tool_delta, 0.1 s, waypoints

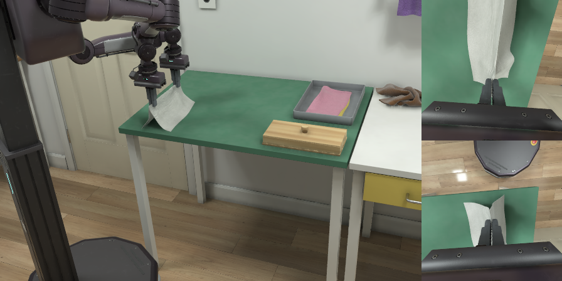R -273 766 1686, 0 100 0, -92 0 40, 2. L -193 766 1858, 0 100 0, -92 0 40, 2. Base. Camera 862, -3 49 87, 100 7 0

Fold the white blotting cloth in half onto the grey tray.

R500500478500499500498 L501500478500500500498 B500500500
